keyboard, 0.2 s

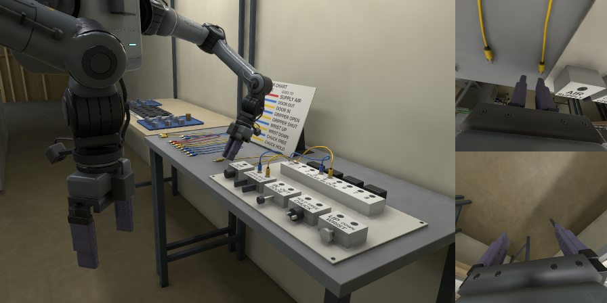R -185 298 477, 0 100 0, 23 0 97, 94. L 8 402 1223, -43 87 -25, 51 0 -86, 22. Base. Camera 456, 0 30 95, 100 -1 0

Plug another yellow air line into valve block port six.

L> d9 f6 s4 q5
